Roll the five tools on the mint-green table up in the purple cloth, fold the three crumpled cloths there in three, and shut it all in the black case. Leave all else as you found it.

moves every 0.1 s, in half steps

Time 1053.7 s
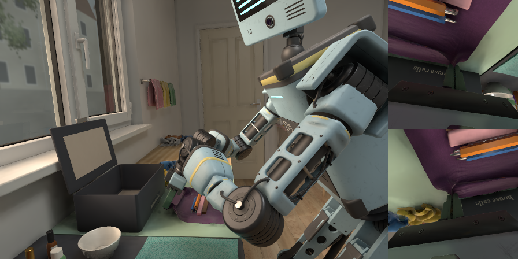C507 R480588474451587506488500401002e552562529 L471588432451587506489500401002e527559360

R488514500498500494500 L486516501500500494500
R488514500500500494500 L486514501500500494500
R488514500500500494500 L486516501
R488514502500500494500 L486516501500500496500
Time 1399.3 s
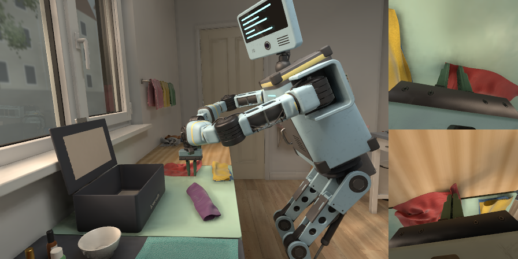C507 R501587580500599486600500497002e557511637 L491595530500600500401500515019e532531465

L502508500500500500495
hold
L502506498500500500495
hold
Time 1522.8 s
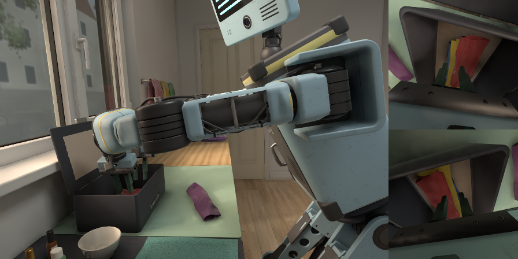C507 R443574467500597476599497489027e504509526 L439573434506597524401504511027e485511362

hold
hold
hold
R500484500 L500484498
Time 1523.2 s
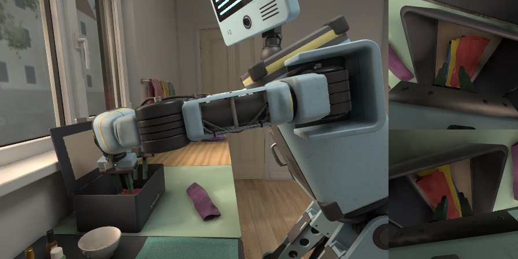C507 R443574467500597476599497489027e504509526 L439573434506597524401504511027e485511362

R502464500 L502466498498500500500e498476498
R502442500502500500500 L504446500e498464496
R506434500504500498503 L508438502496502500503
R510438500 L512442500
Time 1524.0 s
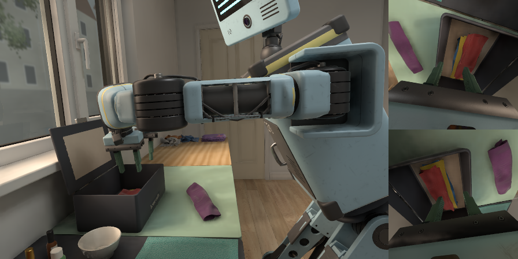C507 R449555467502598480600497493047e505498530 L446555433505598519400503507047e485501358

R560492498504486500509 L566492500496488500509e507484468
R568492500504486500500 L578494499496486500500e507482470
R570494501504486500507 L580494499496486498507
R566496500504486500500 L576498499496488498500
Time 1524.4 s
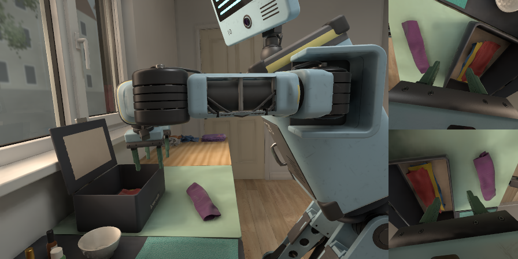C507 R464554467503599484600497504063e508495536 L463554433503599517400503497063e487498351

R562502498502488500505 L570502499496488500505
R558508498502488500500 L568506501496488500500
R556512500502488500505e511496518 L568512503496488500505
R556518500502488502500 L568518503496488500500
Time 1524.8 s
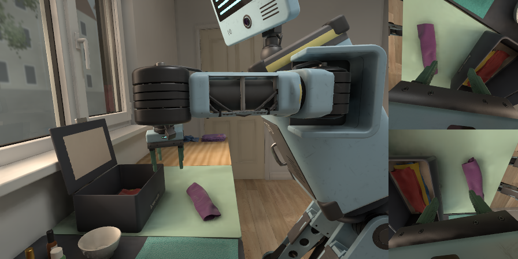C507 R476555466504599486599498513073e511495541 L477556433500599514401502487073e487498349

R554520500502488502506 L568522503496490500506
R552528498504488502500 L566528504496490500500e496502510
R548530498504488502505 L562530504496488500505
R546532500502488502500 L556532504496488502500
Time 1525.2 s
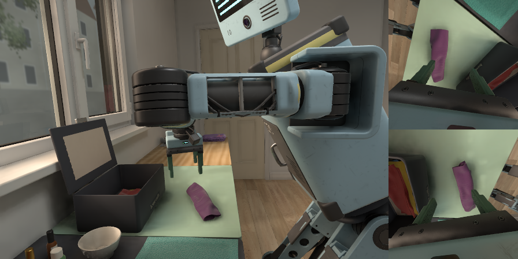C507 R487562466503599489598499521084e512497544 L491562434498599512402501479084e487498350

R540532501502490502500 L552534504496490502500
R534540501502492502500e502512504 L548540502496492500500
R530544501502494500500 L542544500498494498500
R524546501502496500500 L534548501498496498500
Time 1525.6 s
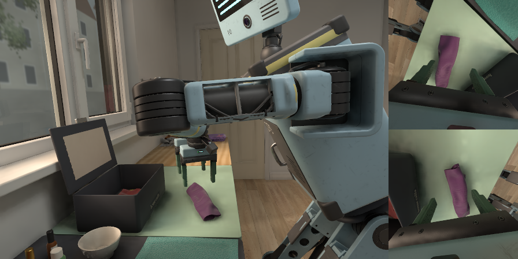C507 R494570466503600491596500527084e513500545 L501571434497600509404500473084e486503354

R520546501502496500500 L528546501
R514536501 L520536501500498500500
R508524502 L512524500500498500500
R502512500 L506512500
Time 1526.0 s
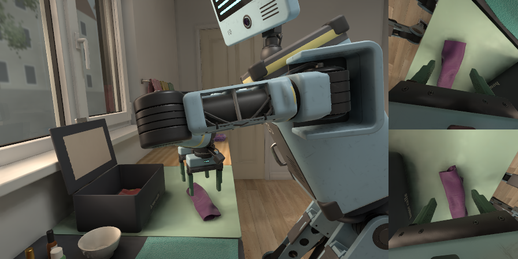C507 R497577467503600491596500528084e512504544 L505578435498600509404500472084e486508356

R500504500
hold
hold
R500504500 L500504500
R500512500 L500512500
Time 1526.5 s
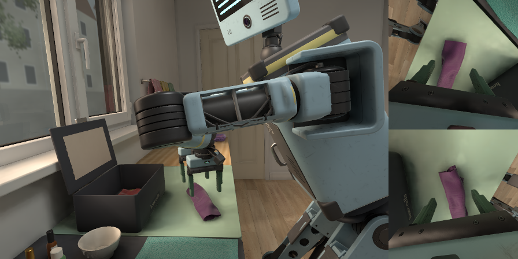C507 R497578467503600491596500528084e512505544 L505578435497600509404500472084e486509357

R500520500 L500520500
R500524500 L500524500
R500526500 L500526500
R500528500 L500528500
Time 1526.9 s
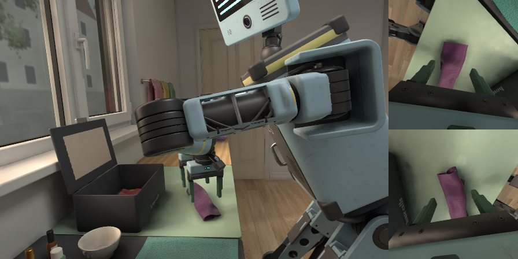C507 R497583467503600491596500528084e512508544 L505583435498600509404500472084e486512357

R500530500 L500530500e500510506
R500530502e498508494 L500530500e500510506
R500528502e498508494 L500528500
R500526500 L500528500
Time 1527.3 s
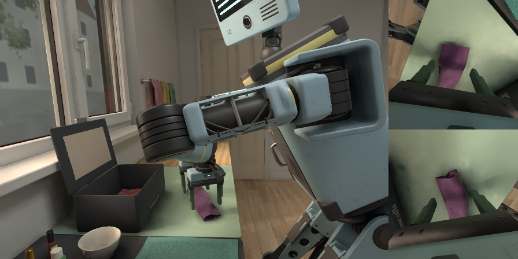C507 R497590467503600491596500528084e512510543 L505590435498600509404500472084e486515358

R502526498 L500526500
R500522500 L500522500
R498516500 L500516500
R500510500 L500510500
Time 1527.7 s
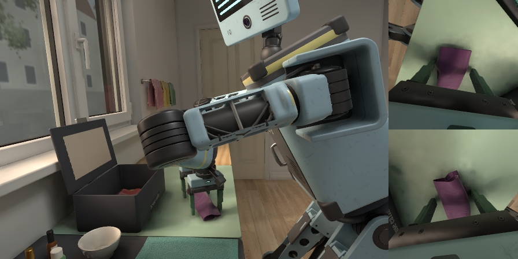C507 R497594467503600491596500528084e512513542 L505594435498600509404500472084e487518358

R500506500
hold
R500500500 L500500500
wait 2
R500500500500500502497 L500500500498500500497
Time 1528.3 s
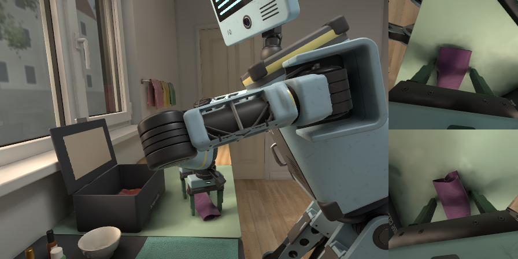C507 R497594467503600491596500528084e512514542 L505594435497600509404500472084e487518358

hold
R500500500500500500497 L500500500500500500497
hold
R500500500500500500497 L500500500500500500497
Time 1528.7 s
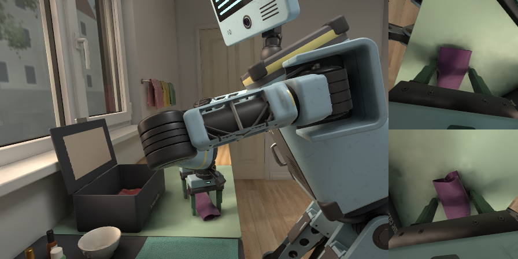C507 R497594467502600491596500528078e512514542 L505595435497600508404500472078e487518358

hold
R500500500500500500497 L500500500500500500497
L500500500
R500500500500500500497 L500500500500500500497
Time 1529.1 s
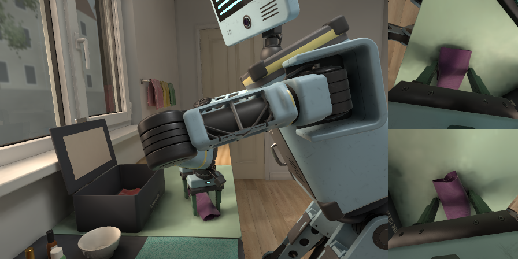C507 R497594467502600491596500528072e512514542 L505595435497600508404500472072e487518358

hold
R500500500500500500497 L500500500500500500497
hold
R500500500500500500497 L500500500500500500497
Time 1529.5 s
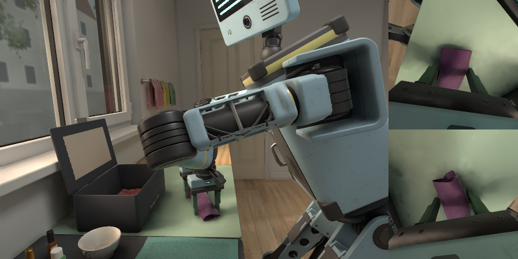C507 R497594467502600491596500528066e512514542 L505595435497600508404500472066e487518358

hold
R500500500500500500497 L500500500500500500497
hold
R500500500500500500497 L500500500500500500497
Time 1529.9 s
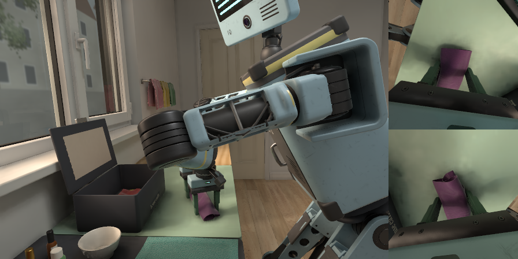C507 R497594467502600491596500528060e512514542 L505595435497600508404500472060e487518358

hold
R500500500500500500497 L500500500500500500497
hold
R500500500500500500497 L500500500500500500497
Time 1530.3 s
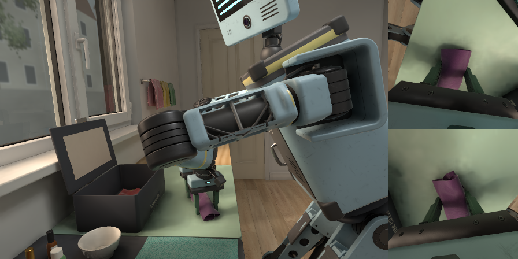C507 R497594467502600491596500528054e512514542 L505594435497600508404500472054e487518358

hold
R500500500500500500497 L500500500500500500497
hold
R500500500500500500497 L500500500500500500497
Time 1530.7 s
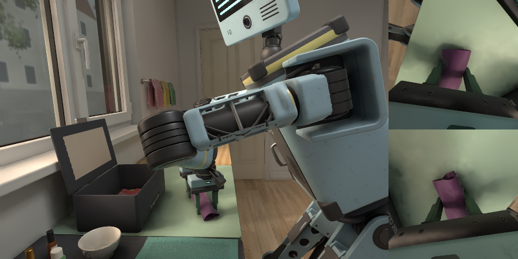C507 R497594467502600491596500528048e512514542 L505594435497600508404500472048e487518358

hold
R500500500500500500497 L500500500500500500497
hold
R500500500500500500497 L500500500500500500497
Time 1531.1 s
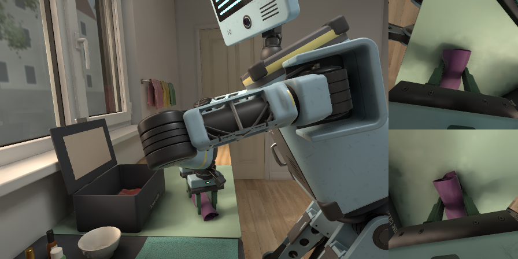C507 R497594467502600491596500528042e512514542 L505594435498600508404500472042e487518358

hold
R500500500500500500497 L500500500500500500497
hold
R500500500500500500497 L500500500500500500497
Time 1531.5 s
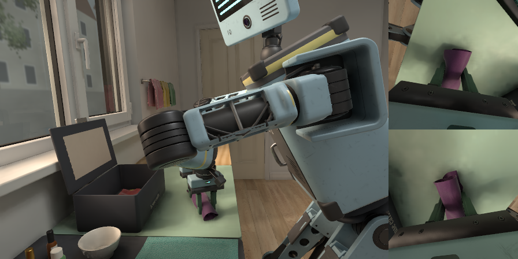C507 R497594467502600491596500528036e512514542 L505594435498600508404500472036e487518358

hold
R500500500500500500497 L500500500500500500497
hold
R500500500500500500497 L500500500500500500497
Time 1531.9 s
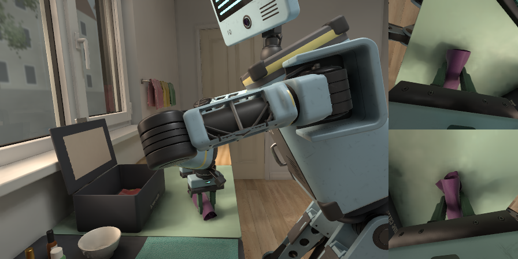C507 R497594467502600491596501528031e512514542 L505594435498600508404500472031e487518358

hold
R500500500500500500497 L500500500500500500497
hold
hold
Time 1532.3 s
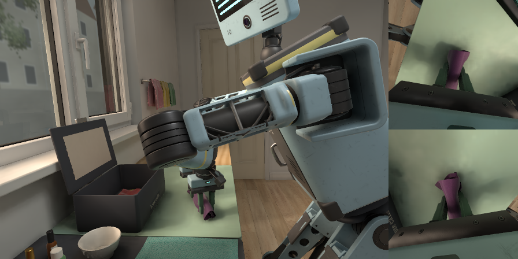C507 R497594467502600491596501528025e512514542 L505594435498600508404500472025e487518358

hold
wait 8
R500500500500498500497 L500500500500500500497
hold
R500500500500500500497 L500502500500500500497
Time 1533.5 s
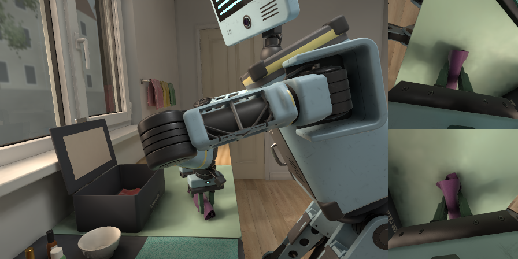C507 R497594467502600491596501529024e512514542 L505594435498600508404500472022e487518358

hold
R502502500500500500497
hold
R500500500500500500497 L500500500500500500497
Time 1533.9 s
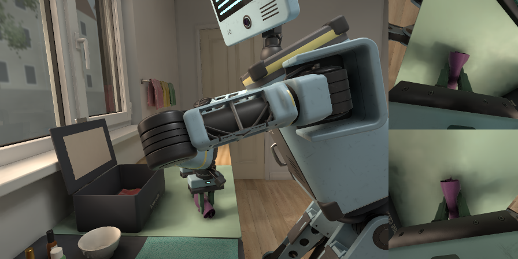C507 R497594467502600491596501528019e512514542 L505595435498600508404500472019e487518358

hold
R500500500500500500497 L500500500500500500497
R500500500
L500500500500498500497
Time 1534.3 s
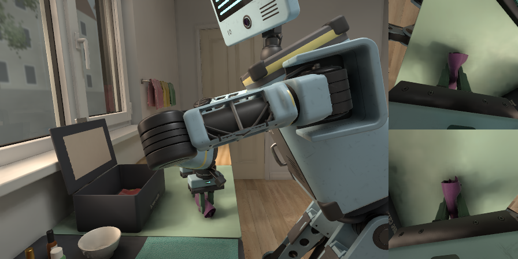C507 R497594467502600491596500528017e512514542 L505594435497600508404500472016e487518358

hold
R500500500500500500497 L498500500500500500497
hold
hold
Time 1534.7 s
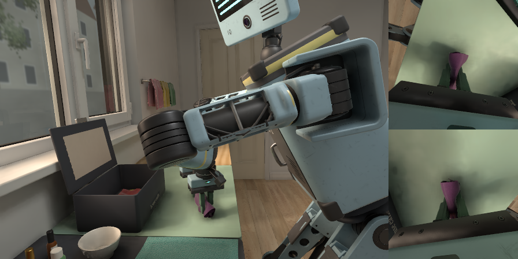C507 R497594467502600492596501528016e512514542 L505594435497600508404500472014e487518358

L500502500
hold
hold
hold
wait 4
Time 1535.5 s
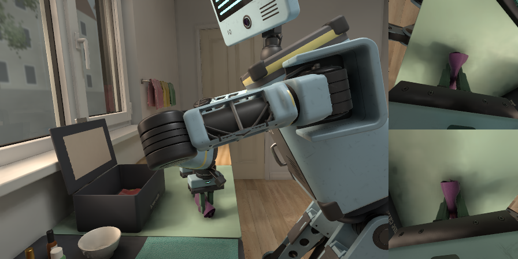C507 R497594467502600492596501528016e512514542 L505594435497600508404500472014e487518358

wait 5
L500500500
R500496500 L500496500
R500488500 L500490500
R500480500 L498482500
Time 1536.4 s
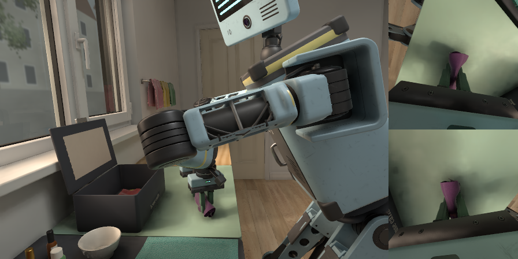C507 R497593467502600491596501528015e512513542 L505593435497600508404500472014e487518358

R500476500 L498476500
R498474500 L498474500
R498474500500502500500 L500474500500502500500
R500474500500504500497 L498474500500504500500
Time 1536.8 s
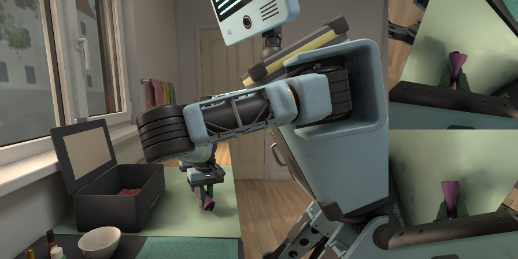C507 R497588467502600492596501527015e512511543 L505588435497600508404500473014e486515358

R500474498500504498500 L494472498500504500500
R498472498500504500500 L492472498500504500500
R496472498500504500500 L492474496500506500500
R496476498500504500500 L490478496
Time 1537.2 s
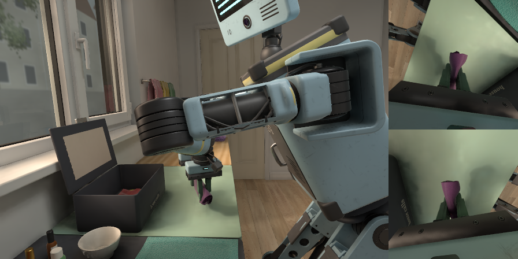C507 R496582467502600492597500524015e512508544 L503582434498600508403500476013e486511356

R498480498500504500500e498484498 L490482498500504500500e500480496
R498486498e498486498 L492486498
R498490498 L494490498
R502496498500500498500
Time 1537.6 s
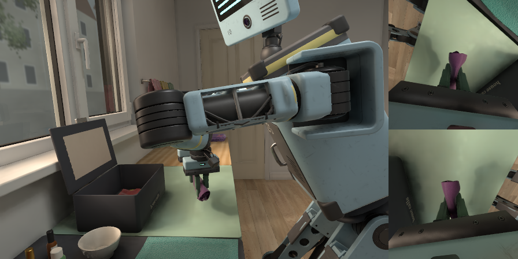C507 R496579466501600492598500522015e512505544 L502579434498600508402500478013e486508355

L498498500
R500500500
hold
hold
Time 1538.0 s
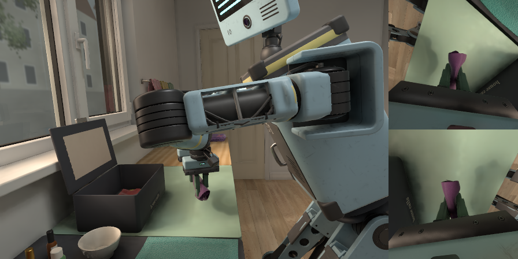C507 R496579466502600492598500522015e512505543 L502579434498600508402500478013e486508355

hold
hold
hold
hold
hold
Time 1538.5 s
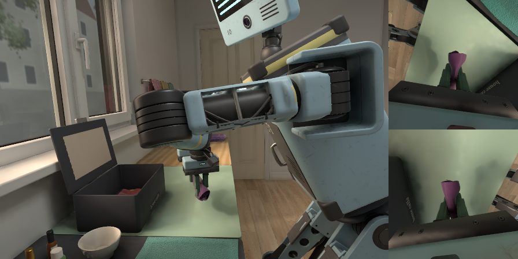C507 R496579466502600492598500522015e512505544 L502579434498600508402500478013e486508355

hold
hold
hold
hold
hold
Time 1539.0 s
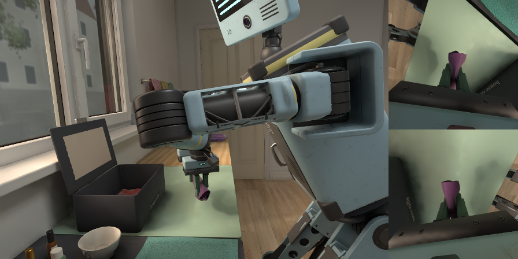C507 R496579466502600492598500522015e512505544 L502579434498600508402500478013e486508355

hold
hold
hold
hold
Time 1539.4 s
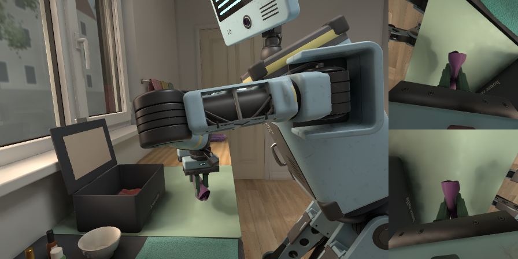C507 R496579466502600492598500522015e512505544 L502579434498600508402500478013e486508355

hold
hold
hold
hold
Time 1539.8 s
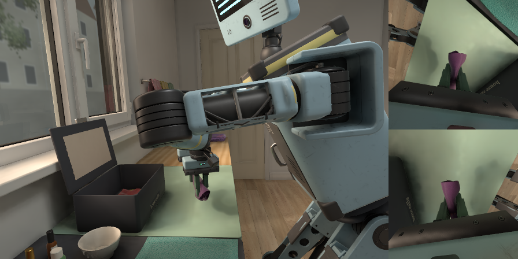C507 R496579466502600492598500522015e512505544 L502579434498600508402500478013e486508355

hold
hold
hold
hold
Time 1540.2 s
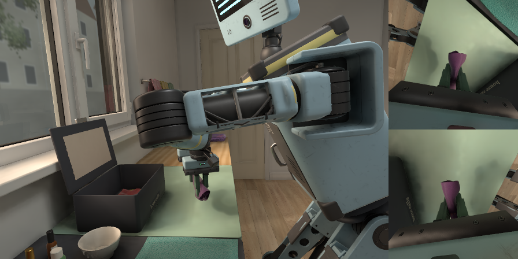C507 R496579466502600492598500522015e512505544 L502579434498600508402500478013e486508355

hold
hold
hold
hold
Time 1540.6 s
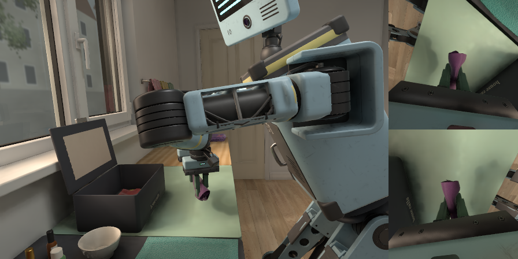C507 R496579466502600492598500522015e512505544 L502579434498600508402500478013e486508355

R500490500500502500500 L496490500500502500500
R498478498 L492478498500504500500
R492464498498504500500 L486466499500506500500
R490456498498506500500 L480458499500506500500
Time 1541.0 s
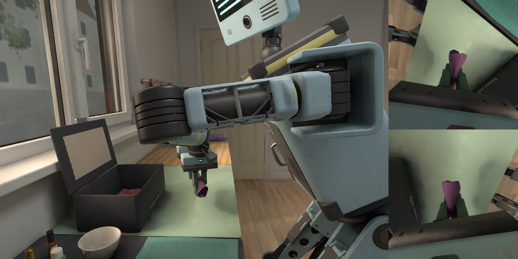C507 R495574466502600491598500519015e512503544 L500575433498600508402500481013e486505354

R486454501500506500500 L476454499500506500500
R482456499500506500500 L474454497500506500500
R478458499500508500500 L470458497500508500500
R476462499500508500500 L466462499500508500500
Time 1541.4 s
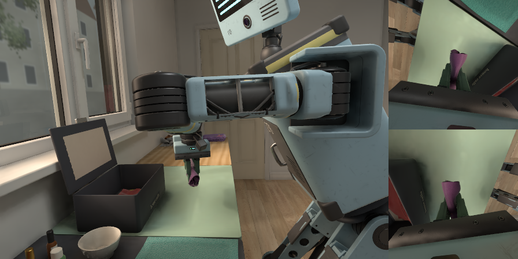C507 R491565466501600491599500514014e512499544 L495565433499600509401500487013e486500352

R474468499500506500500 L464470499500508500500e502476496
R474474497500506500500 L464474497500506500500
R470478497500506502500e496482492 L460478497500506500500
R466480497500506500500e496484492 L456480498500506500500
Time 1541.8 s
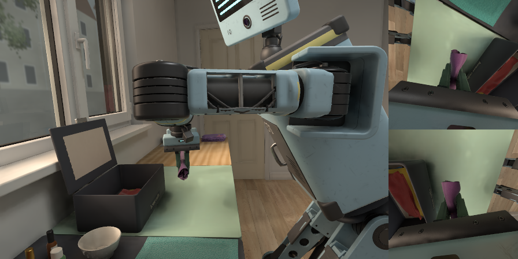C507 R486559466500600491600500509015e511495543 L488560432499600508400500491013e487496351

R460482497500506500500e494490488 L450482500500506500500
R454482498500506500500e491494484 L444484500500506500500
R452484500500506500500e491494484 L442486500500506500500
R450486498500506500500e491492482 L442486500500506502500
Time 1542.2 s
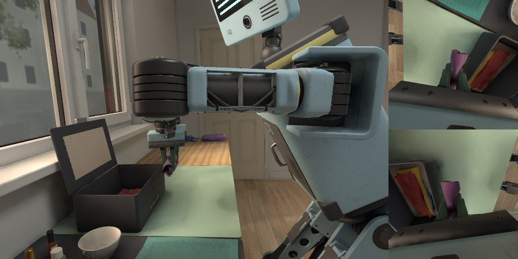C507 R476555465500600491600500503015e509493539 L475555432500600508400500497013e487495351

R448490498500506500500 L442488500500506500500
R448492500500504502500 L440492500500506500500
R450496500500504500500 L442496502500506500500
R450498500500504500500 L444496502500506502500
